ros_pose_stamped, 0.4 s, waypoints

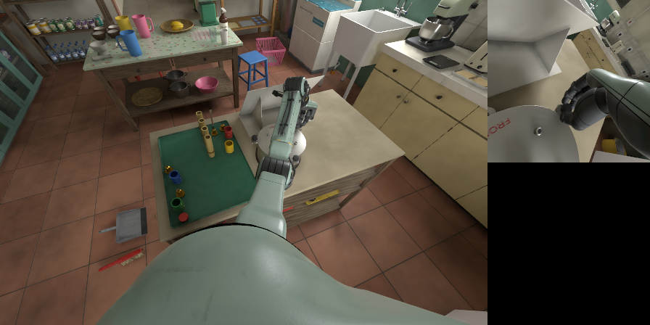R 733 -397 928, -14 -4 -99, 57 -82 -5, 17, tips 20 37 148, 32 73 149, 8 74 149, -14 51 67. Base. Head -9 54. Camera 103 -12 1543, 58 -10 -81, -16 -99 0
pose: {position: {x: 0.7331, y: -0.3970, z: 0.9278}, orientation: {x: -0.951, y: -0.300, z: 0.073, w: 0.002}}
gripper: {position: 0.0170}
thumb: {thumb_x: 0.0196, thumb_y: 0.0374, thumb_z: 0.1484}
index: {index_x: 0.0316, index_y: 0.0733, index_z: 0.1492}
middle: {middle_x: 0.0084, middle_y: 0.0736, middle_z: 0.1492}
ring: {ring_x: -0.0135, ring_y: 0.0513, ring_z: 0.0671}
base: {forward: 0.0000, left: 0.0000, turn_left: 0.000}
head: {pan: -0.164, tilt: 0.942}

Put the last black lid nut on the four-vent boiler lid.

pose: {position: {x: 0.7332, y: -0.3973, z: 0.9279}, orientation: {x: -0.950, y: -0.303, z: 0.075, w: 0.003}}
gripper: {position: 0.0173}
thumb: {thumb_x: 0.0197, thumb_y: 0.0360, thumb_z: 0.1485}
index: {index_x: 0.0317, index_y: 0.0743, index_z: 0.1492}
middle: {middle_x: 0.0082, middle_y: 0.0746, middle_z: 0.1492}
ring: {ring_x: -0.0135, ring_y: 0.0505, ring_z: 0.0676}
base: {forward: 0.0002, left: 0.0000, turn_left: 0.000}
head: {pan: -0.162, tilt: 0.942}
